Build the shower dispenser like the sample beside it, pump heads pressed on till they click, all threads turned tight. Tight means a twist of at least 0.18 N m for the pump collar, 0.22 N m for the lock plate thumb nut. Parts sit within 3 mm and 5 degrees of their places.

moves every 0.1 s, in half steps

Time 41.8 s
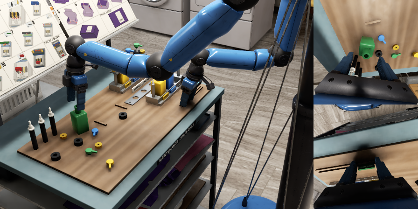C532 R529726614480597513446500416053e621670609 L422698570488599491558500419071e503647546

R501500498500500500488
hold
hold
hold
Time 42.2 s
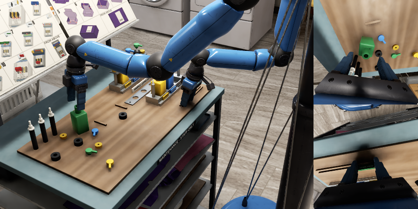C532 R529726614480597513446500416045e621670609 L422698570488599491558500419071e503647546

hold
hold
R502500501500500500494
hold
R500500500
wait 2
R500470506
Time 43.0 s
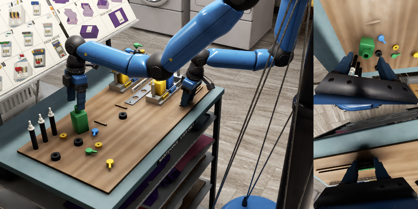C532 R530725614480597513446500416045e621670609 L422698570488599491558500419071e503647546

R499444516
R497440547
R494450580
R493462601
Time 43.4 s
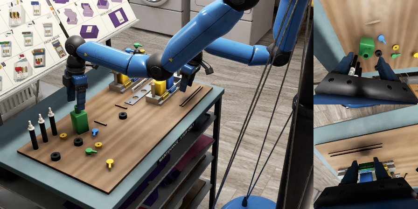C532 R529713627480597513446500416045e619670610 L422698570488599491558500419071e503647546

R493478608
R493502603
R495526591
R496540556
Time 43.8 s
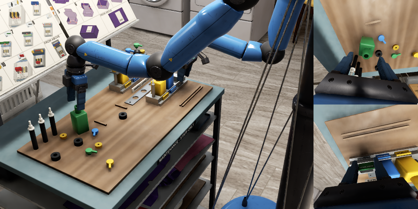C532 R527715648480597513446500416045e614669613 L422698570488599491558500419071e503647546

R500544519
R500532500
R501514496
R501504498
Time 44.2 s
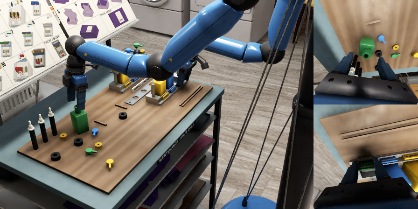C532 R527721649480597513446500416045e614669613 L422698570488599491558500419071e503647546

hold
hold
hold
R501502498
R501506498
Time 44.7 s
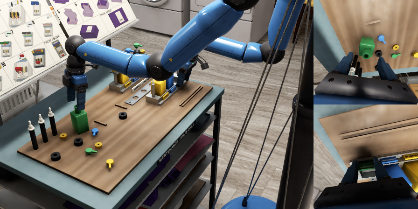C532 R527721649480597513446500416045e614669613 L422698570488599491558500419071e503647546

R501510498
R501510498
R500510500
R502512501
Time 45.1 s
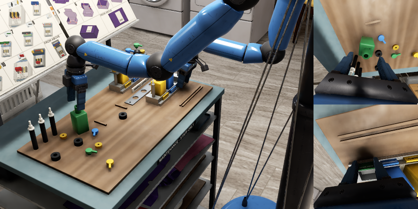C532 R527723648480597513446500416045e614670613 L422698570488599491558500419071e503647546

R502508501
R500504500
R500502500
hold
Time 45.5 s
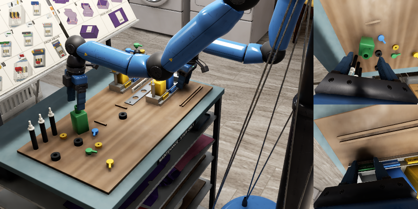C532 R527724648480597513446500416045e614670613 L422698570488599491558500419071e503647546

hold
R500502500500500500510
R500502500500500500508
hold
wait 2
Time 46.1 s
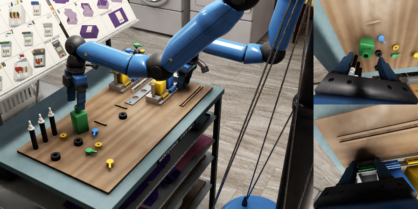C532 R527725648480597513446500416053e614670613 L422698570488599491558500419071e503647546

hold
R502484501 L500512500
R506454502 L502540501500498500500
R523432506498506499500 L502564501
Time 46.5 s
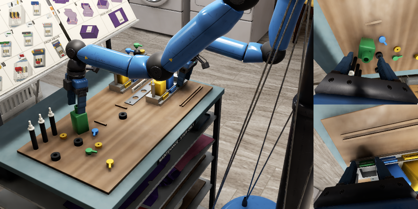C532 R528718649480597513446500416053e615670613 L422704570488599491559500419071e503647546

R554426514497514497500 L502574501
R583432522497520497500 L500568500
R601444525497522497500 L502552501
R609454528497524497500 L502530501499500502476
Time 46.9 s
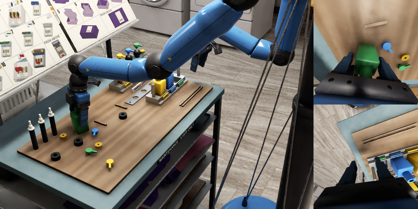C532 R547704653483598513434499425053e623670611 L422718571489599491559499419071e502647547

R613456529497526497500 L502512501
R613458527497526497500 L500502500
R613462527497526495500
R611464529497528495500
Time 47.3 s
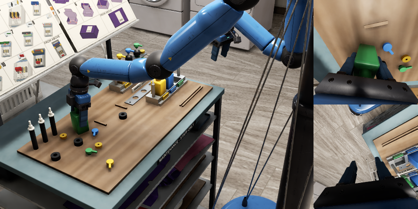C532 R571695659488598514421499439053e632670604 L422719571488599491559500419054e502647547

R613466529497528495500
R614470530499526496500
R614476530504526499500 L500500500500500500492
R597490524504524499500
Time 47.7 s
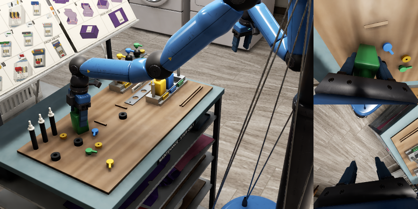C532 R595689666491598516410499456053e635669595 L422719571488599491559500419054e502647547

R563514515499516496500
R531524508496508494500
R511516504
hold
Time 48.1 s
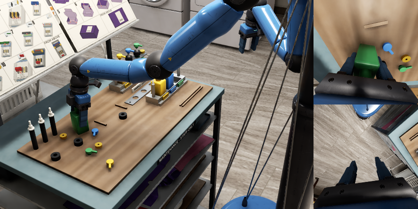C532 R601693667494599515408500461053e634669592 L422719571488599491559500419054e503647547

hold
R500500500
L504486501
L511458510500498500500
L531438527500496500500
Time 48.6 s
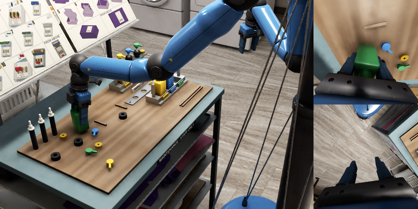C532 R601693667494599515408500461053e634669592 L423716571488599491559500419054e504648547

L557434549500494500500
L577438566501492498500
L583444572501490498500
L585450575500490500500
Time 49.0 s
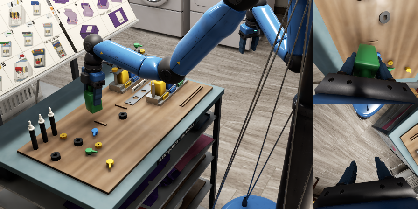C532 R601693667494599515408500461053e634669592 L438701584488599491564500423054e514653550

L585452575498490499500
L585454575501490498500
L587454575503490499500
L589454574505490504500
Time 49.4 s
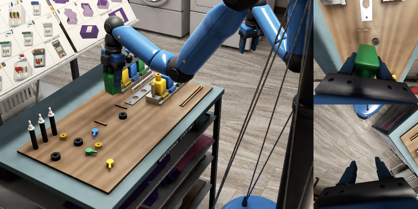C532 R601693667494599515408501461053e634669592 L457691601489599490569501428054e522656557

L592454573515492511500
L595456570522492516500
L593458567523492514500
L590464570521492507500
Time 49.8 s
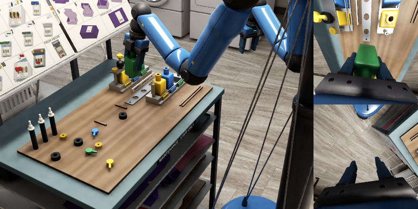C532 R601693667494599515408500461053e634669592 L477681616479598503573518434054e533660558

L589474574518492502500
L590486577513492498500
L590496579508492494500
L588502582503490491500
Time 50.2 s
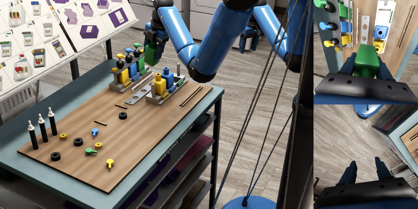C532 R601693667494599515408501461053e634669592 L497678632479597511577524441054e540659563

L588508582497490489500
L578518575489492488500
L556536559479492487500
L537548546470494488500
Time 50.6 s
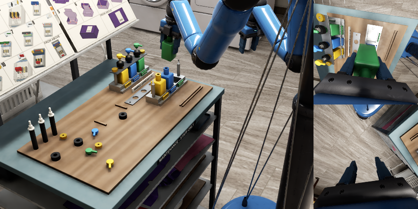C532 R602693667494599515408500461053e634669592 L513682648487599501583512445054e543652576

L526558536470496490500
L516584522483496494500
L508602509
L503588499503500499500
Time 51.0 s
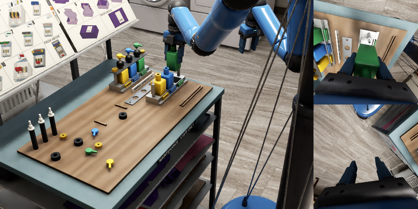C532 R601693667494599515408500461053e634669592 L517697654492599486584499447054e543645585

L499560497
L497534497
L498512499
hold
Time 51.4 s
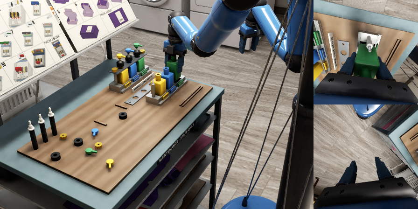C532 R601693667494599515408500461053e634669592 L517709654492599487584500446054e543646584

L500500500
hold
hold
L500512500
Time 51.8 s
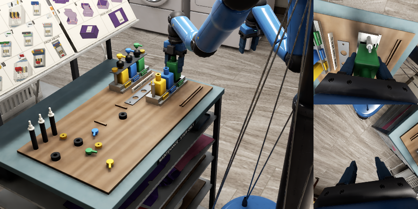C532 R601693667494599515408500461053e634669592 L517709654492599487584500446054e543646584

L500524500
L501528498
L500528500
L500526500
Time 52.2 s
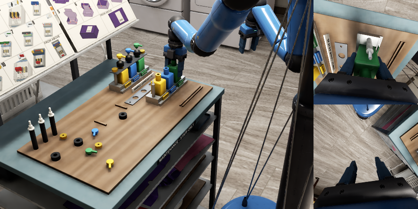C532 R601693667494599515408500461053e634669592 L517715654492599487584500446054e543645585

L501520498
L501510498502500501500
hold
L500502500
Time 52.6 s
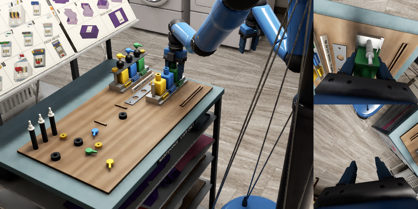C532 R601693667494599515408500461053e634669592 L517717654492599488584500446054e543645585

hold
hold
L500502500500500500510
hold
hold
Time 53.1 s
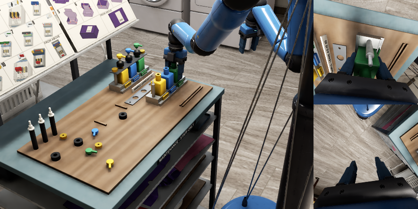C532 R601693667494599515408500461053e634669592 L517717654492599487584500446058e543645585

hold
L500494500
L500464500
L498430499
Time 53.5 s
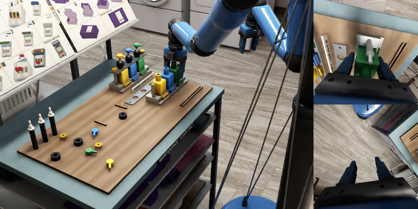C532 R601693667494599515408500461053e634669592 L517714654492599487584500446064e543646584

L494402498
L485390493501500498488
L453406482506500496500
L421436471508500494500
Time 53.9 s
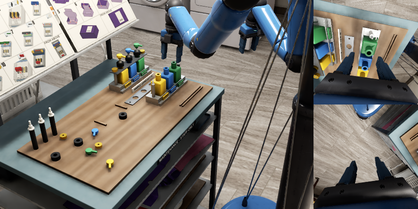C532 R602693667494599515408500461053e634669592 L513693652493599490584501446064e541647583

L398476464509500492500
L394512462509500492500
L410554468508498494500
L432586475508498496500
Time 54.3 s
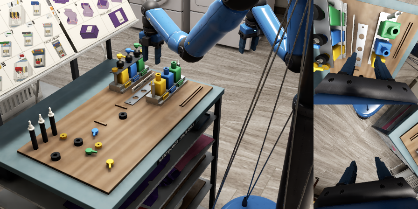C532 R601693667494599515408500461053e634669592 L491695645499600497585499447052e530647577

L453606482507500498500
L468608489
L483592494502500501500
L494566500
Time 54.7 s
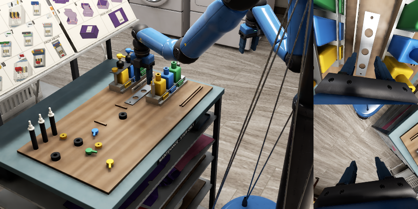C532 R601693667494599515408500461053e634669592 L484717642500600499585500447052e526647575

L500536500
hold
hold
hold
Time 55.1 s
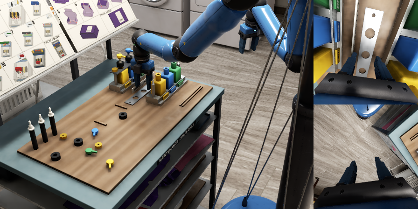C532 R601693667494599515408500461053e634669592 L483722642500600500585500447052e526646576

L502514501
L501530503
L499530502
L500522500
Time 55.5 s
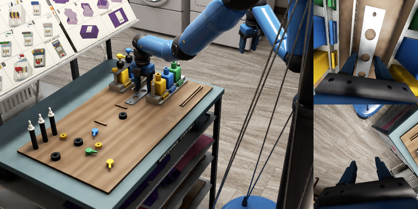C532 R601693667494599515408500461053e634669592 L484726642500600500585500447052e525645578

hold
hold
L500498500500500500484
L500500500
